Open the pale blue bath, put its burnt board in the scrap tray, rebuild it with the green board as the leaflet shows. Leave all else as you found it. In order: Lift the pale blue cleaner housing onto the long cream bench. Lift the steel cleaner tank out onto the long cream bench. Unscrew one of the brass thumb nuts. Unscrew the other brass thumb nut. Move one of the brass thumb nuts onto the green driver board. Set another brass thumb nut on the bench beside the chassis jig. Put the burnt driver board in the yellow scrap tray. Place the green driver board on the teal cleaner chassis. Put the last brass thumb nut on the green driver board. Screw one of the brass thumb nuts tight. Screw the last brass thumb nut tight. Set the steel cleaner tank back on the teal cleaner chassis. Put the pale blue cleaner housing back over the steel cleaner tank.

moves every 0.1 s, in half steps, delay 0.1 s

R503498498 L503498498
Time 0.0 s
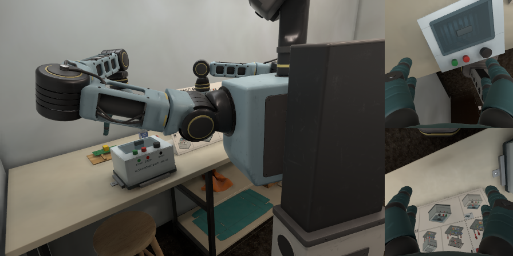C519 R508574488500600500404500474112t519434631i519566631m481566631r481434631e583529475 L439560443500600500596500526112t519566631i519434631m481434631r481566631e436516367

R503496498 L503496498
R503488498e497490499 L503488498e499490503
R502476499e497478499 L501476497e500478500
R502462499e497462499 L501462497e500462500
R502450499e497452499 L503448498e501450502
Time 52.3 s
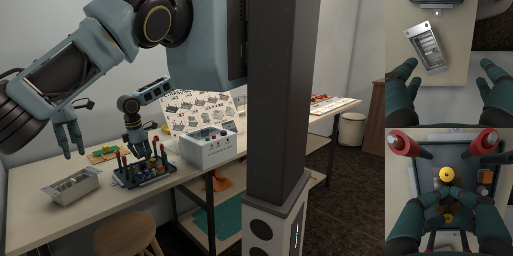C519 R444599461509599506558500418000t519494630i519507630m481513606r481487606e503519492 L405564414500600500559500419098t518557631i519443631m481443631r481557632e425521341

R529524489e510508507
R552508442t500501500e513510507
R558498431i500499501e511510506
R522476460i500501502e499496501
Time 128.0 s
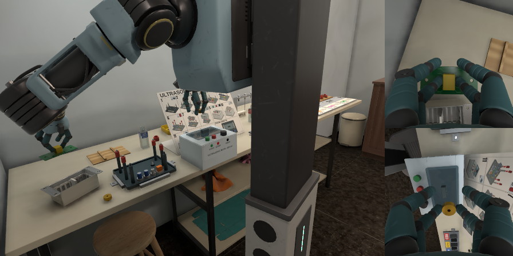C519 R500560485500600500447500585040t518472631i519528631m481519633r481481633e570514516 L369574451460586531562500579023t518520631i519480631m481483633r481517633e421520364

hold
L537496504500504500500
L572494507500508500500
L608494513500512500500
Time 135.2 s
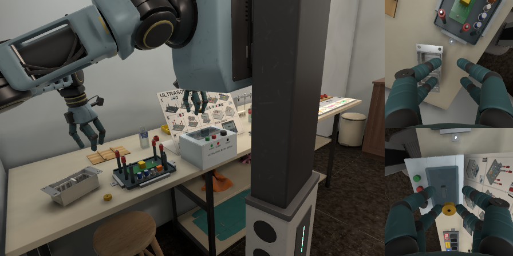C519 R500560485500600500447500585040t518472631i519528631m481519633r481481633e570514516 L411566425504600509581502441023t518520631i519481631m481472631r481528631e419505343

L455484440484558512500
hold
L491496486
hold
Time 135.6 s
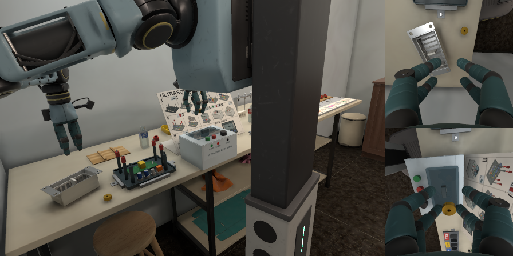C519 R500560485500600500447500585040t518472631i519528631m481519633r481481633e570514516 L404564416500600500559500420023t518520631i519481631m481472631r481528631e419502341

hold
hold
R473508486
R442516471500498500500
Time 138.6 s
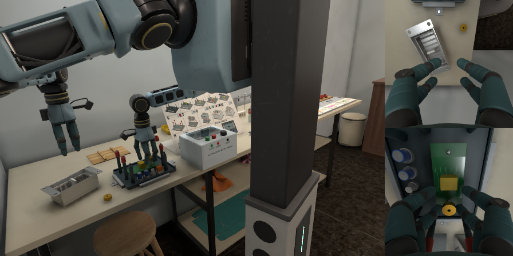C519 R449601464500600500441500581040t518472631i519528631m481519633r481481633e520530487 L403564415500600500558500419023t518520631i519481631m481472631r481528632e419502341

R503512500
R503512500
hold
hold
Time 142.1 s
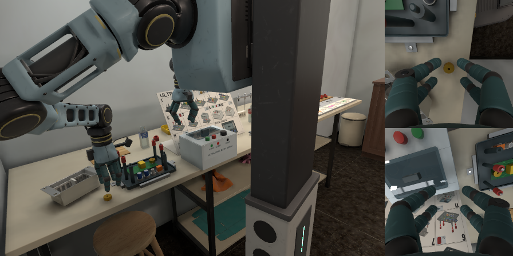C519 R490569486499600500410499456040t518472631i519529631m481528631r481472631e557511517 L427597417500600499558500419023t518520631i519481631m481472631r481528631e423516345

R608486556499396499500
R608486556501396499500
R607486555501396499500
R607486555501396499500
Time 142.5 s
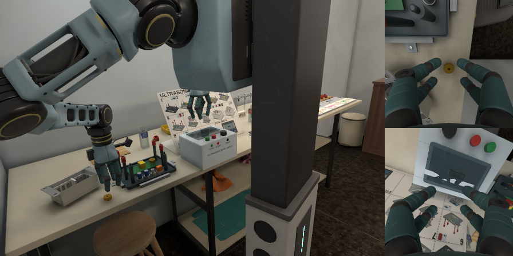C519 R509566496499600500455499411040t518472631i519529631m481528631r481472631e582499518 L427597417500600499558500419023t518520631i519481631m481472631r481528631e423516345

R606486554501396499500
R604486555501396499500
R606484557501398499500
R604484555501398499500
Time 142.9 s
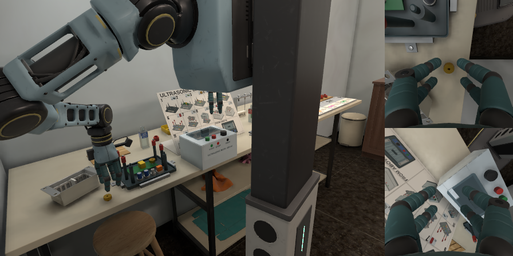C519 R524565504499600500504500400040t518472631i519529631m481528631r481472631e595491512 L427597417500600499558500419023t518520631i519481631m481472631r481528632e423516346

R595486550500406500500
R582488540500418500500
R556492527501444499500e535476462
R530494514e519490479
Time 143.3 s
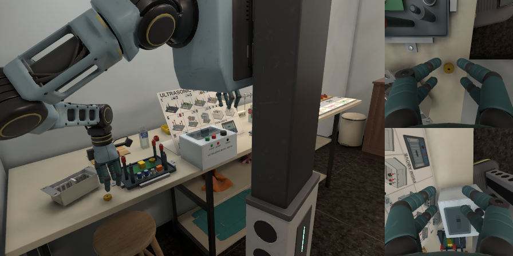C519 R540562513499600499555500416040t518472631i519529631m481528631r481472631e610479501 L427597417499600499558500419023t518520631i519481631m481472631r481528631e423516346

hold
hold
hold
hold
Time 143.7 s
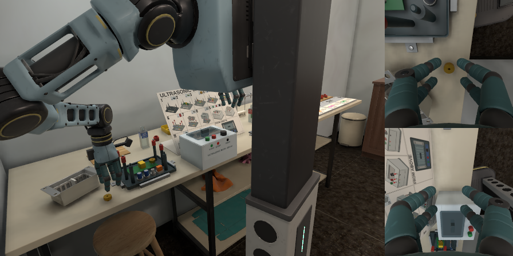C519 R541562513500600500559500419040t518472631i519529631m481528631r481472631e611479500 L427597417499600499558500419023t518520631i519481631m481472631r481528631e423516346

L503524497
L501548499
L501562499
L501558499
L503540497503500500500
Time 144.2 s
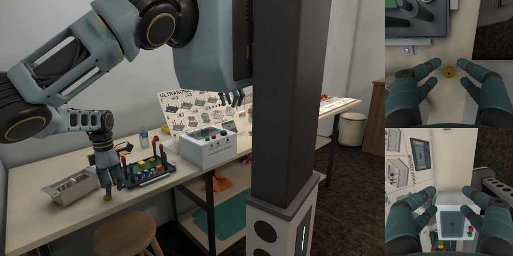C519 R541562513500600500559500419040t518472631i519529631m481528631r481472631e611479500 L427603417500600499558500419023t518520631i519481631m481472631r481528631e424519347

L503522497
hold
hold
hold
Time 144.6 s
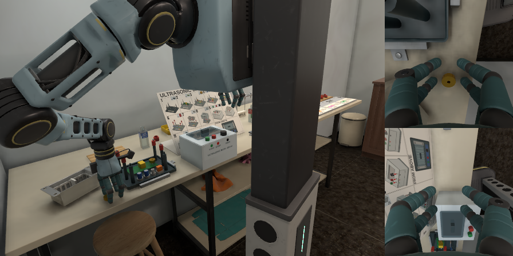C519 R541562513500600500559500419040t518472631i519529631m481528631r481472631e611479500 L428608417500600500558500419023t518520631i519481631m481472631r481528631e425521348

hold
Lt500508500i500496500m500503501r500496501
Lr500497501
Lt500507500i500496500r500497501
Li500495500m500503501r500497501
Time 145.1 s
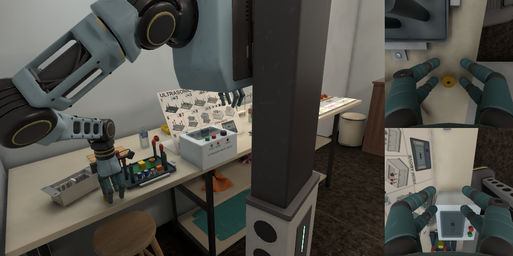C519 R541562513500600500559500419040t518472631i519529631m481528631r481472631e611479500 L428608417500600500558500419033t518527631i519478631m481474632r481526632e425521348

Li500495500m500503501r500496501
Lm500504500r500496500
Li500497500m500505500r500495500
Lm500505500r500495500
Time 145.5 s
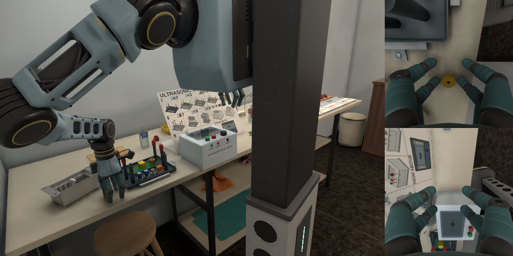C519 R541562513500600500559500419040t518472631i519529631m481528631r481472631e611479500 L428608417500600500558500419039t518528631i519473631m481477633r481522633e425521348

Lm500505500r500495500
Lm500505500r500495500
Lm500505500r500494499
Lm500506499r500493499
hold
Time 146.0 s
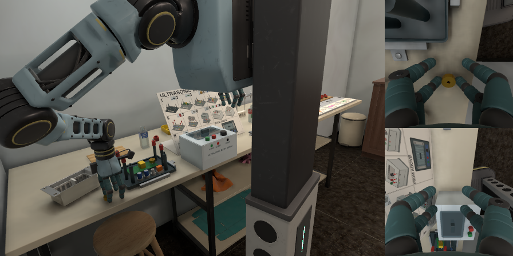C519 R541562513500600500559500419040t518472631i519529631m481528631r481472631e611479500 L428608417500600500558500419040t518528631i519472631m481481633r481519633e425521348

hold
L500490500r500494498
L501478499
L501460499
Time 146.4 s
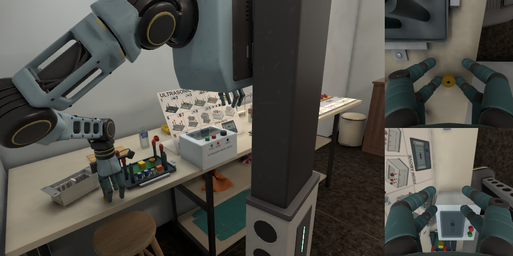C519 R541562513500600500559500419040t518472631i519529631m481528631r481472631e611479500 L428607417500600500558500419040t518528631i519472631m481481634r481518634e425521348

L501442499
L500416497
L500394500
L501384499e481452485
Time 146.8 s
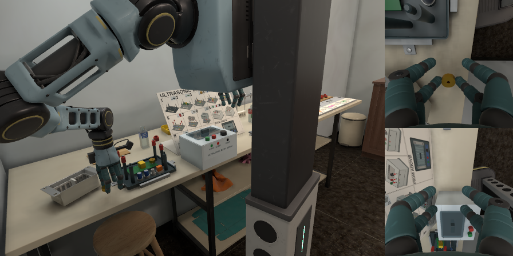C519 R541562513500600500559500419040t518472631i519529631m481528631r481472631e611479500 L428595417500600501558501419040t518528631i519472631m481481634r481518633e423516345

L501388499
L503418497
hold
L501482499
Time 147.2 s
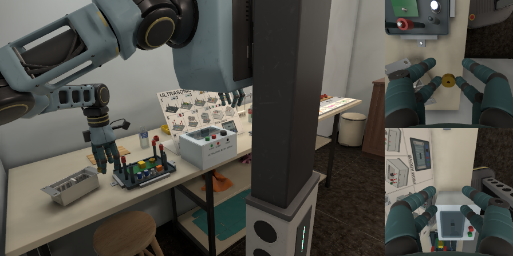C519 R541562513500600500559500419040t518472631i519529631m481528631r481472631e611479500 L428581417499600501558501419040t518528631i519472631m481481634r481518633e421510342

hold
hold
hold
L508494527
L516490556
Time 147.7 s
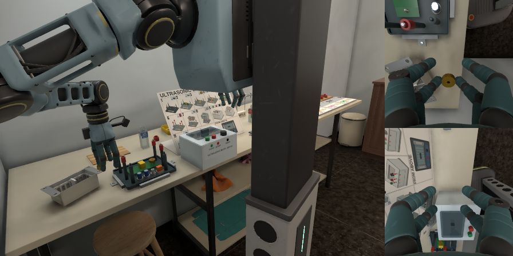C519 R541562513500600500559500419040t518472631i519529631m481528631r481472631e611479500 L428580417500600500558500419040t518528631i519472631m481481634r481518633e421510343

L525486588
L528484605499500501500
L532482616
L533482618
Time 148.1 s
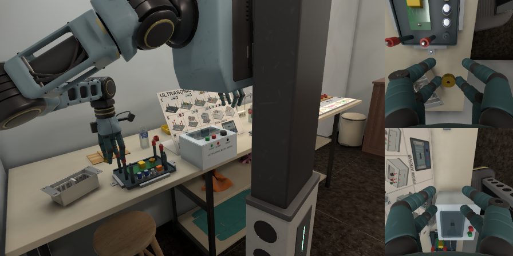C519 R541562513500600500559500419040t518472631i519529631m481528631r481472631e611479500 L431578429500600500558500419040t518528631i519472631m481481634r481518633e420515354

L536488617500502500500
L533500612
L526534587
L515570557
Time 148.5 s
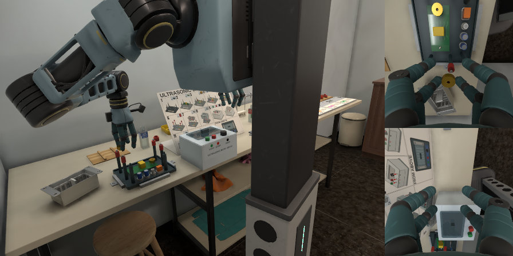C519 R541562514500600500559500419040t518472631i519529631m481528631r481472631e611479500 L436577448500600499558499418040t518528631i519472631m481481634r481518633e421520374

L508598527e525528532
L503606508e523528516
L500594497
L498576496
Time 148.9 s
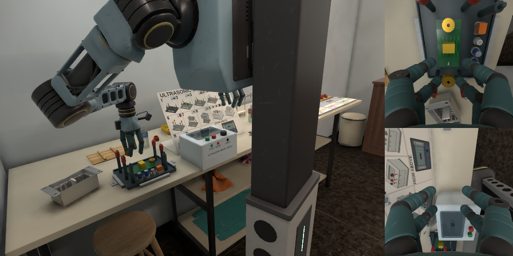C519 R541562514500600500559500419040t518472631i519529631m481528631r481472631e611479500 L438589456500600498558499418040t518528631i519472631m481481634r481518633e426524382

L500550494
hold
L498510496501500501500
hold
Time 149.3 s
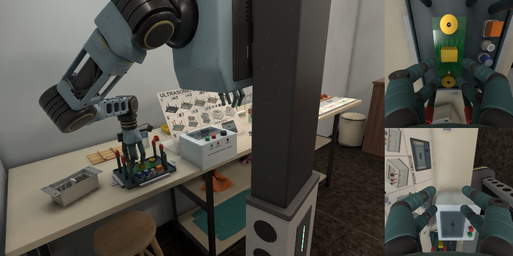C519 R541562514500600500559500419040t518472631i519529631m481528631r481472631e611479500 L438599456500600499558499418040t518528631i519472631m481481634r481518633e428527382

hold
L500498497
L500498494
L498500493
L498502493
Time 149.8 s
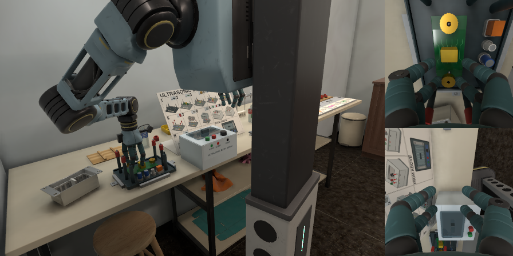C519 R541562514500600500559500419040t518472631i519529631m481528631r481472631e611479500 L438600455499600499558500418040t518528631i519472631m481481634r481518633e428527382

L498506496
L498508496
L500512497
L500512497
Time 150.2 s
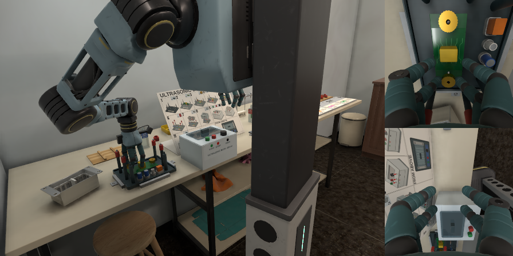C519 R541562514500600500559500419040t518472631i519529631m481528631r481472631e611479500 L438601455499600499558500418040t518528631i519472631m481481634r481518633e428528382

L500512497
L500510497
hold
hold
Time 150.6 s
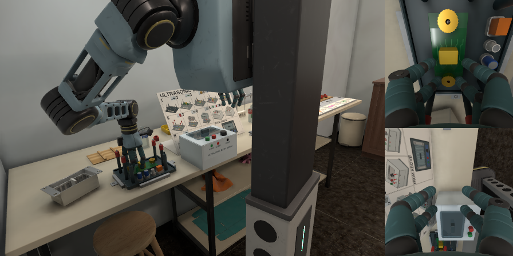C519 R541562514500600500559500419040t518472631i519529631m481528631r481472631e611479500 L438603455499600499558500418040t518528631i519472631m481481634r481518633e429528382

hold
L500488497
L500476497
L500476497
hold
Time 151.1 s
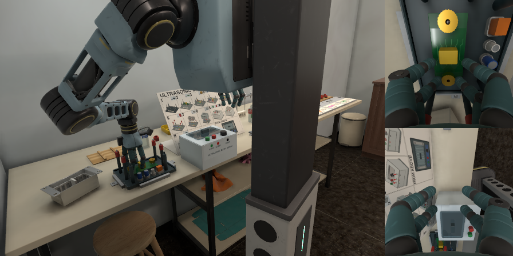C519 R541562514500600500559500419040t518472631i519529631m481528631r481472631e611479500 L438602455499600499558500418040t518528631i519472631m481481634r481518633e428528382

hold
hold
hold
Lm500497499r500503499
hold
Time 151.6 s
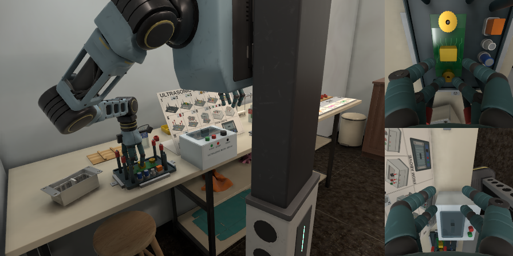C519 R541562514500600500559500419040t518472631i519529631m481528631r481472631e611479500 L438600455499600499558500418040t518528631i519472631m481486632r481513632e428527381

hold
Lm500497499r500504499
Lm500496500r500504500
Lm500496500r500505500
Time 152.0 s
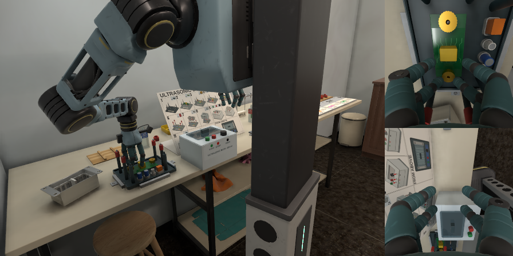C519 R541562514500600500559500419040t518472631i519529631m481528631r481472631e611479500 L438600455499600499558500418040t518528631i519472631m481483631r481516631e428527381

Lm500495500r500505501
Lm500495500r500505501
Lm500495500r500505500
Lm500495500r500505500
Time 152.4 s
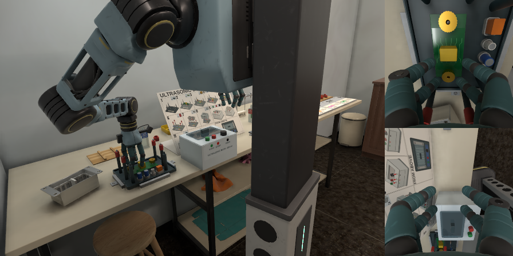C519 R541562514500600500559500419040t518472631i519529631m481528631r481472631e611479500 L438600455499600499558500418040t518528631i519472631m481478631r481521631e428527381

Lm500495500r500505500
Lr500505500
Lr500503500
hold
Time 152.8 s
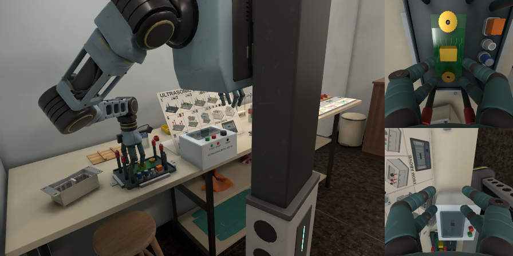C519 R541562514500600500559500419040t518472631i519529631m481528631r481472631e611479500 L438600455499600499558500418040t518528631i519472631m481472631r481527631e428527381

L500490497
L500476497
L500452497
L501428499
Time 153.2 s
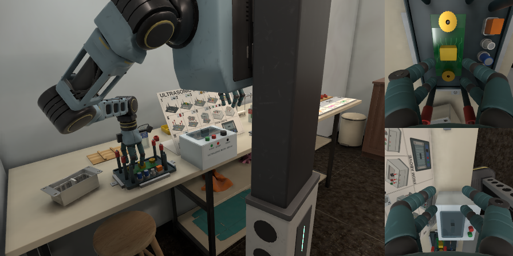C519 R541562514500600500559500419040t518472631i519529631m481528631r481472631e611479500 L438598455499600499558500418040t518528631i519472631m481472631r481528631e427527381

L501404499
L503386500e473462503
L516392509503500494500
L536416523508500486500
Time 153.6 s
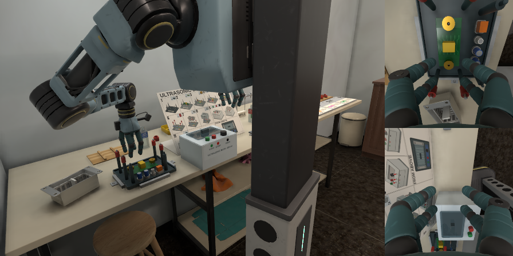C519 R541562514500600500559500419040t518472631i519529631m481528631r481472631e611479500 L438585455499600500558500418040t518528631i519472631m481472631r481528631e424523380

L542446528511498483500
L532472521509498487500
hold
L507496501503500497500
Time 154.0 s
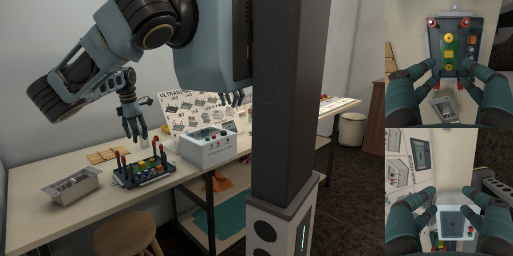C519 R541562514500600500559500419040t518472631i519529631m481528631r481472631e611479500 L444574460507600505558500419040t518528631i519472631m481472631r481528631e423521382

hold
hold
L500500497
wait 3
L498500496
hold
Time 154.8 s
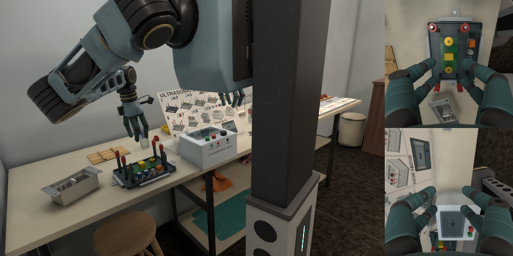C519 R541562514500600500559500419040t518472631i519529631m481528631r481472631e611479500 L444574460507600505558500419040t518528631i519472631m481472631r481528631e424521382

L500500497
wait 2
Lt500497501i500501501m500501501r500499501
Lt500481503i500504504m500505503r500495503
Lt500462500i500506507m500511507r500489507
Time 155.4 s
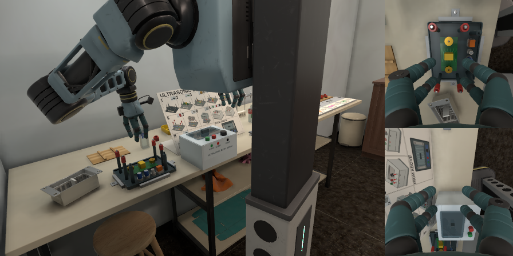C519 R541562514500600500559500419040t518472631i519529631m481528631r481472631e611479500 L444574460507600505558500419040t518528631i519472632m481472631r481528631e424521382

Lt500447490i500516507m500515507r500485507
Lt500452483i500515505m500514505r500486505
hold
Lt500481487m500506501r500494501
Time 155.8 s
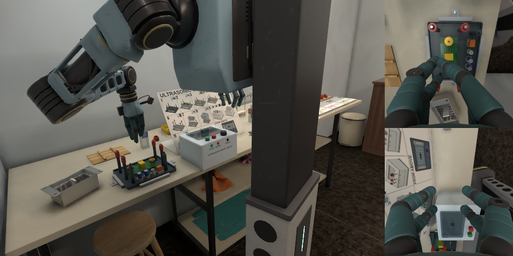C519 R541562514500600500559500419040t518472631i519529631m481528631r481472631e611479500 L444574460507600505558500419000t518485631i519475640m481484639r481516639e424521382

Lt500490493i500511499m500503500r500497500
Lt495497496i500519495m500508494r500492494
Lt489508500i500518483m500504484r500496484
Lt487514501i500515470m500498474r500503474
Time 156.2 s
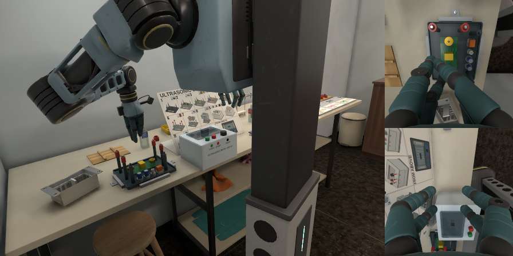C519 R541562514500600500559500419040t518472631i519529631m481528631r481472631e611479500 L444574460507600505558500419000t518482630i519471641m481491639r481509639e424521382

Lt488513500i500510471m500494470r500506470
Lt494510501
Lt496507500i500503486m500496487
Lt497505501i500500494r500502495
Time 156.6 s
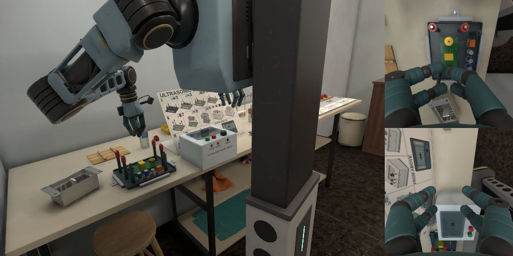C519 R541562514500600500559500419040t518472631i519529631m481528631r481472631e611479500 L444574460507600505558500419000t504496630i519486614m481489611r481511611e424521382

Lt498503501i500500495m500499498r500501498
Lt512512502i500507504
Lt515514501i500507504
Lt515514500i500507504
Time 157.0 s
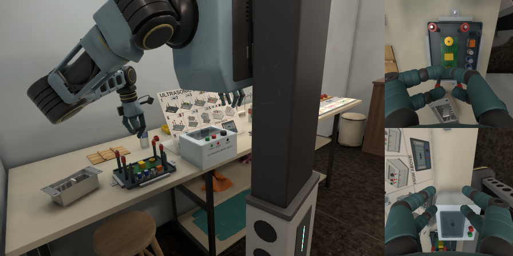C519 R541562514500600500559500419040t518472631i519529631m481528631r481472631e611479500 L444574460507600505558500419000t504502632i519487608m481487606r481513606e424521382

Lt507515498i500505504
Li500502505
Lt501507499i500500505
Li500498506
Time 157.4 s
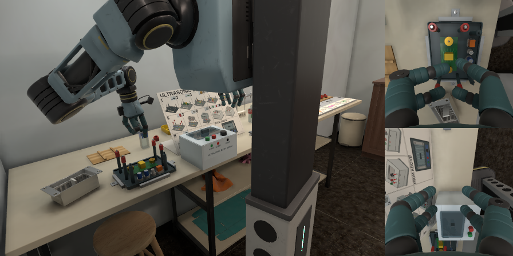C519 R541562514500600500559500419040t518472631i519529631m481528631r481472631e611479500 L444574460507600505558500419011t518521631i519494615m481487606r481513606e424521382

Li500496506
Li500495506
Li500495506
Li500494505
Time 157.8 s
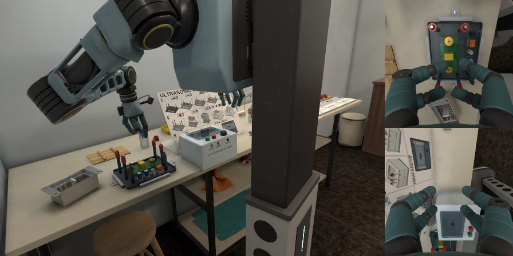C519 R541562514500600500559500419040t518472631i519529631m481528631r481472631e611479500 L444574460507600505558500419016t519523631i519491621m481487606r481513606e424521382

Li500494505
Li500494505
Li500494505
Lt500492500i500509502
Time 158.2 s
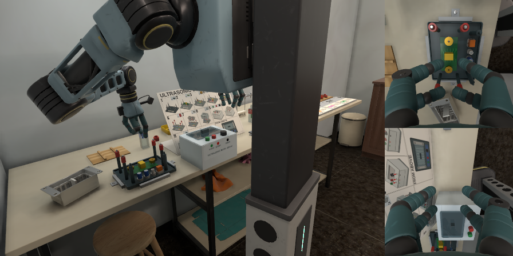C519 R541562514500600500559500419040t518472631i519529631m481528631r481472631e611479500 L444574460507600505558500419022t519523631i519484627m481487606r481513606e424521382

Lt500483499i500510502
Li500512500
Li500508500
hold
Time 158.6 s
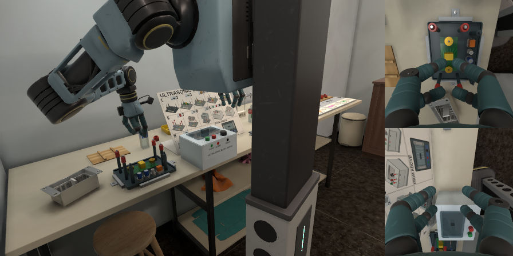C519 R541562514500600500559500419040t518472631i519529631m481528631r481472631e611479500 L444574460507600505558500419002t519509631i519491630m481487606r481513606e424521382

hold
hold
Li500502499
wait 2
L500530497501500499500
L500562497
L500594497
